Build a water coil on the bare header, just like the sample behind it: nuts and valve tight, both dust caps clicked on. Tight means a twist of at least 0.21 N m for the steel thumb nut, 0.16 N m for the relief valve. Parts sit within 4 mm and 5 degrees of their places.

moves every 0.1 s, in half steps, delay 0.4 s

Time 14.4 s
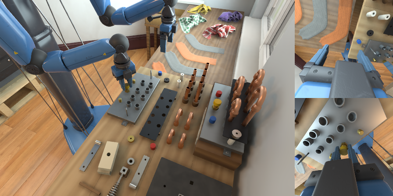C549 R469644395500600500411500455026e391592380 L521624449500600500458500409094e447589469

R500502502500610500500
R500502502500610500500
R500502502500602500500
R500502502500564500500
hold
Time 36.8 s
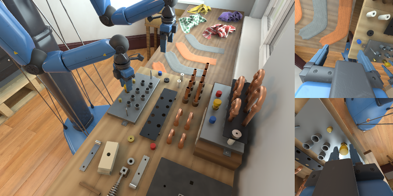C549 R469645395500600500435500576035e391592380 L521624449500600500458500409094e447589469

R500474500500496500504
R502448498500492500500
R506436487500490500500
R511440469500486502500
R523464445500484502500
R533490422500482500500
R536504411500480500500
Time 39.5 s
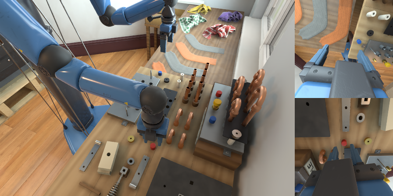C549 R499643322499600500403499525039e427574355 L521624449500600500458500409094e447589469

R498526500
R498552500
R498556500
R500548500
R500528500
R500506500498500498500
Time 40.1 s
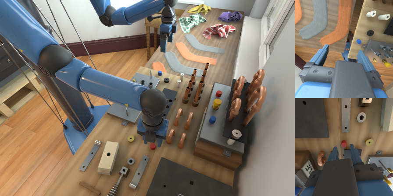C549 R499649323499600500403500525039e428574355 L521624449500600500458500409094e447589469

hold
R498500502500500500460
hold
hold
hold
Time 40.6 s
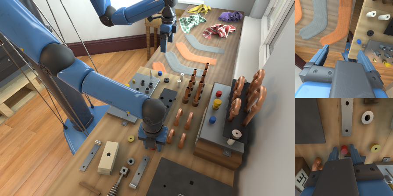C549 R499655322500600499403500525039e430572354 L521624449500600500458500409094e447589469

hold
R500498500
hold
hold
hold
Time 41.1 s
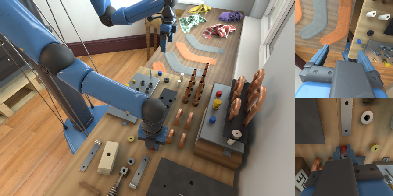C549 R499655323500600500403500525021e430572354 L521624449500600500458500409094e447589469

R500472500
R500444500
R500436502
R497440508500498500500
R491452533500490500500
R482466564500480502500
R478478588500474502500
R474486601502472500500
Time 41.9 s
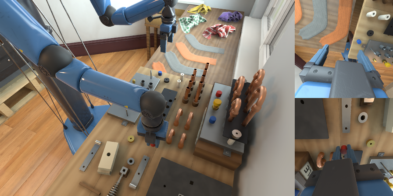C549 R499646323500600499403500525022e427575355 L521624449500600500458500409094e448589469

R473494609502472500500
R472496611500470502500
R471498609500470502500
R471498607502470500500
R473498607502472500500
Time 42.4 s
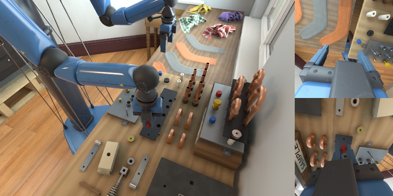C549 R495637340501600499400501507021e418582365 L521624449500600500458500409094e448589469

R473496607502472500500
R473496607500470500500
R473496607500470500500
R473500607502472502500
R474504603502472502500
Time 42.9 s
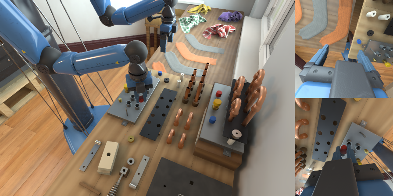C549 R487636370501600499402500479021e408588376 L521624449500600500458500409094e448589469

R475514591500474500500
R482524574500478500500
R489532547502484500500
R494534523502490500500
R497524508
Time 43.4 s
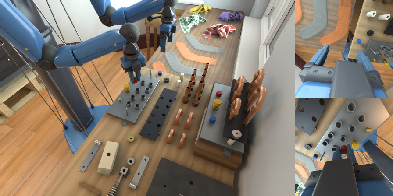C549 R479635399500600499412500453021e402589383 L521624449500600500458500409094e447589469

R500510500
R500504498
R500502500
hold
hold
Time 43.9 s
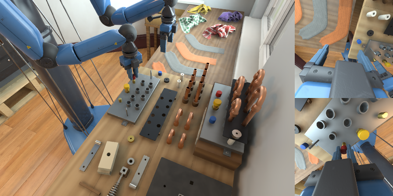C549 R476643411500600499418500442021e401590386 L521624449500600500458500409094e447589469

hold
R498502502
R498506502
R498514502
R498522500
R500528500
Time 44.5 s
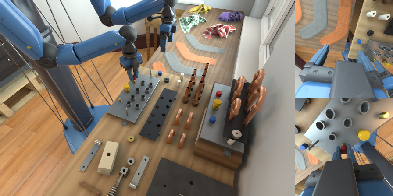C549 R477643411500600499418500442021e401590386 L521624449500600500458500409094e447589469

R500528502
R500518502
hold
hold
hold
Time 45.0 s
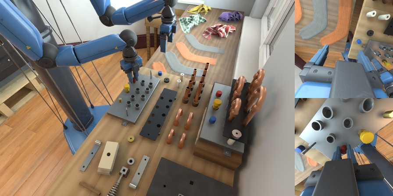C549 R476649411500600499418500442021e401590386 L521624449500600500458500409094e447589469

R498502502
R498498502
R498496502
hold
hold
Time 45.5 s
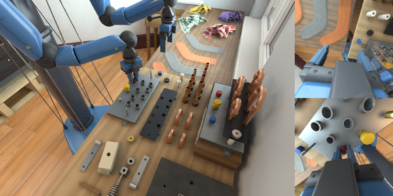C549 R476649411501600499418500443021e401590386 L521624449500600500458500409094e447589469

R500496502500500500515
R500496502500500500513
hold
hold
hold
hold
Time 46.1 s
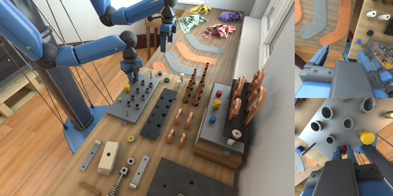C549 R476649411500600499418500443021e400590386 L521624449500600500458500409094e448589469

hold
hold
R498472500500498500500 L499488494497494491460
R497444495500496498506 L498478488496488485460
R490430476497492495500 L488490476497478493460
R479428452495488493500 L479510464499470504500
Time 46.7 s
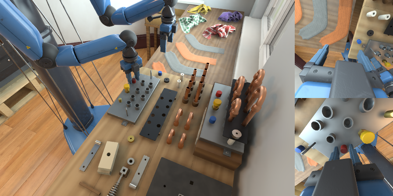C549 R476649411501600499418500442034e400590386 L521624450500600500458500409094e447589469

R467448428495484491500 L476526460501468508461
R459468411493484491500 L478530460501466508500
R456478404493484491500 L478534462501466506500
R457478402493484491500 L479536464500466502500
R456478404491484491500 L483538469500466500500
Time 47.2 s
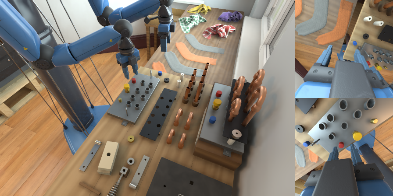C549 R474634406504600498422502438040e397591384 L519623445504600499473500404064e444590468

R454478404489484490500 L484538473500468500500
R454478404489484490500 L489536480498472500500
R457478402491484491500 L494534487498476500500
R457478402491484493500 L497530491500482500500
R457478402489484492500 L499524496500488500500
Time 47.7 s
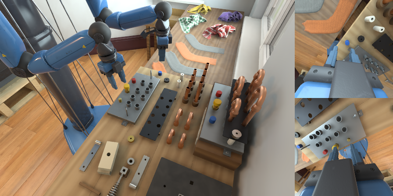C549 R463627380514599494433505426040e379593378 L513632434500600501505501400040e442591466

R457478402489484492500 L498516500
R456480404489486492500 L500508500
R457486410489486492500 L500504500
R462496419489486492500
R475516443491490494500
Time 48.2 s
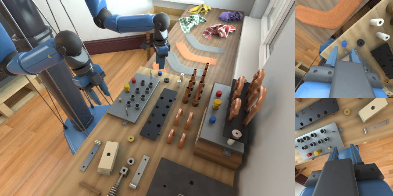C549 R451620354525596490446505416040e365592381 L512641431500600500526500403040e441591466

R487532470492494497500
R496526487
hold
hold
hold
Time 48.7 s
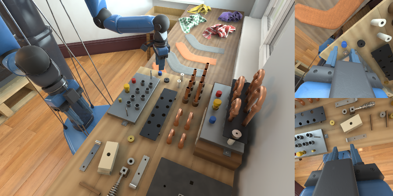C549 R441619332533593485457501410040e364592388 L511643431500600500526500403040e440591466

L502526500500498500500
L502552500
L502556500
L502548500
L500528500
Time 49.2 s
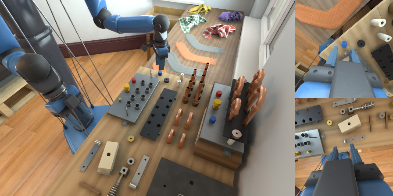C549 R441622331534593484458500409040e363591390 L511643431500600500526500403040e440591466

hold
L498500500
L500500500500500500460
L500500500
hold
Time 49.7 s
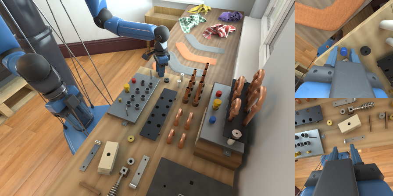C549 R441622331534593484458500409040e363591390 L512655431500600500527500404040e441591466

hold
hold
hold
hold
hold
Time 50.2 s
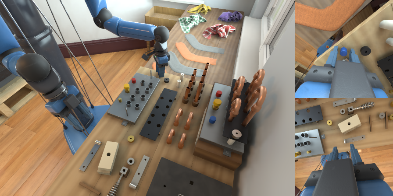C549 R441622331534593484458500409040e363591390 L512655431500600500527500404031e441591466

L500474500
L500446500
L498422498500502500500
L491410493
L474418474500504500500
L455438452500506500500
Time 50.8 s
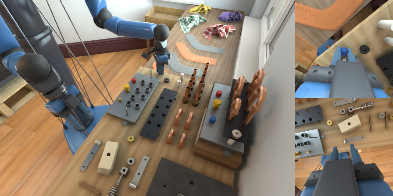C549 R441622331534593484458500409040e363591390 L512651431500600500527500404021e440591466

L439464438500506502500
L430484430500506502500
L429498426500506500500
L429506426500506500500
L428508428500506502500
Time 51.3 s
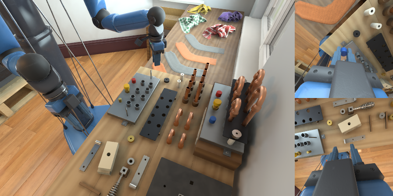C549 R441622331534593484458500409040e363591390 L505631423501600500523500403021e439591465

L428510428500506502500
L429510426498506502500
L429510426498506500500
L430512428500506500500
L434518433500506502500
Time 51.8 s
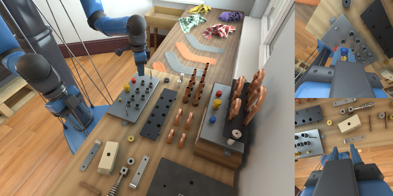C549 R441622331534593484458500409040e363591390 L485631403501600501518501402021e434591462

L445526441498506502500
L457530453498506500500
L472534471
L488534488
L496524497
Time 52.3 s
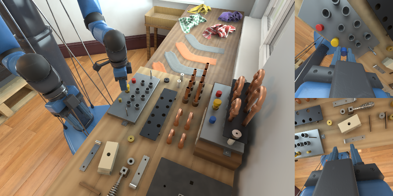C549 R441622330534593484458500409040e363591390 L467636384500600501512501401021e432590455

L500510500
L502502500
hold
L500502500
hold
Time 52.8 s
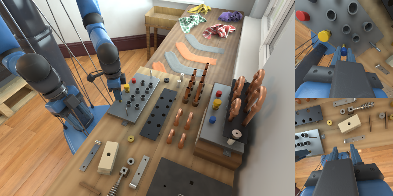C549 R441622331534593484458500409040e363591390 L461643379501600500510500400021e431590453

hold
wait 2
L500502500
L500512500
L500522500
L502528500
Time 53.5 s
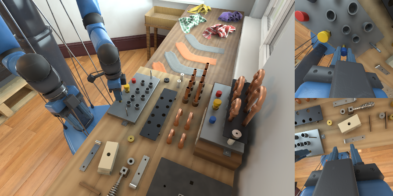C549 R441622331534593484458500409040e363591390 L462644379501600500510500400021e431590453

L500530500
L500518500
hold
hold
hold
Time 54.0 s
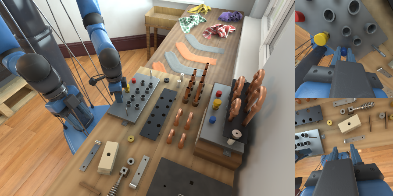C549 R441622331534593484458500409040e363591390 L462649379501600500510500401021e431590453

L498504500
L498496500
hold
hold
hold
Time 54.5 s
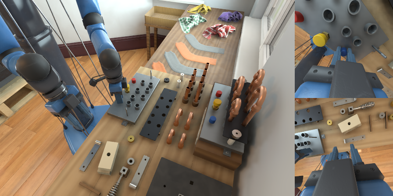C549 R441622331534593484458500409040e363591390 L462649379501600500510500401021e432590453

L498494500500500500514
L498494500500502500513
hold
hold
hold
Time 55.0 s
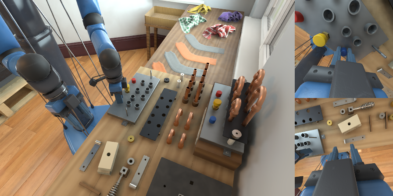C549 R441622331534593484458500409040e363591389 L462649379501600500510500401021e431590453

L500500502
hold
R500500500
hold
hold
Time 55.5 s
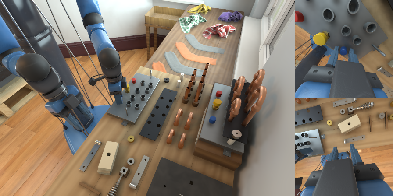C549 R441622331534593484458500409040e363591390 L462648379501600500509500400034e431590453

hold
L500474500
L504446501500502500506
L523436508499508496500
L546442515497514491500
L573466526496518489500
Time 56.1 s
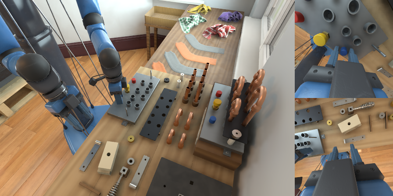C549 R441622331534593484458500409040e363591390 L462648379501600500509500400034e431590453

L592490533496518489500
L600500536498518488500
L602502534498518488500
L600502534498520488500
L600502536498520486500
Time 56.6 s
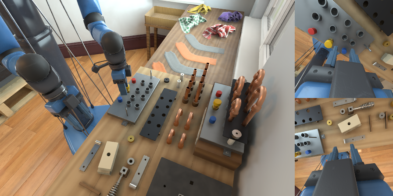C549 R441622330534593484458500409040e363591390 L472635382506600497500497400040e433590454

L602502534498518486500
L602502534498518486500
L602500536498518486500
L600502536498518486500
L596504531500518486500
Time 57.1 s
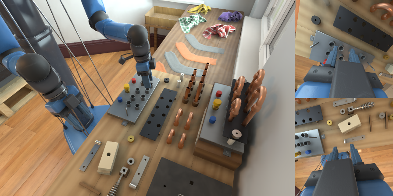C549 R441622331534593484458500409040e363591390 L499635392516598492481496402040e438590456

L585510528500516486500
L558520519500510490500
L529528511499506494500
L510520504
L500506500500502498500
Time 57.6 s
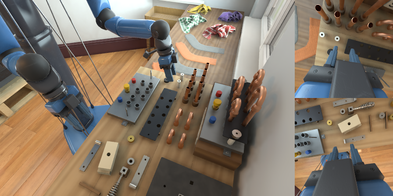C549 R441622331534593484458500409040e363591390 L527636402526596488464498407040e448588457

hold
hold
L500524498
L500548498
L500554500
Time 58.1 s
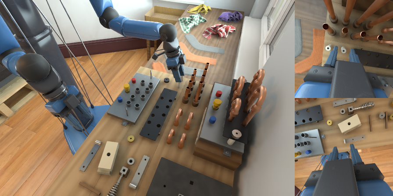C549 R441622331534593484458500409040e363591390 L535641405531594486458500409040e450587457

L500546500
L500526500
hold
hold
L498498500500498500460
